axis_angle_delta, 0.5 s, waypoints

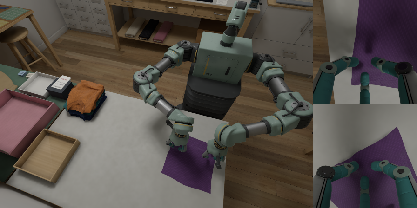R 536 -126 36, 1 -1 -100, -39 92 -1, 28, tips 0 -22 146, 19 11 146, -20 11 147. L 537 55 37, 0 2 -100, 58 -82 -1, 28, tips 0 22 147, 19 -11 147, -19 -11 147. Base. Camera 882 -134 863, -56 -17 -81, -29 96 0

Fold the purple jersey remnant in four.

right position: -2.1 0.8 -1.4; rotation: 0.14 0.05 0.99 6.4; gripper: 2.9; thumb: 0.0 0.0 0.0; index: 0.1 0.0 0.0; middle: 0.0 0.0 0.0
left position: -2.1 -0.7 -1.4; rotation: -0.17 0.00 -0.99 5.7; gripper: 2.8; thumb: 0.0 0.0 0.0; index: 0.0 0.0 0.0; middle: 0.0 0.0 0.0
base: 0.0 0.0 0.0
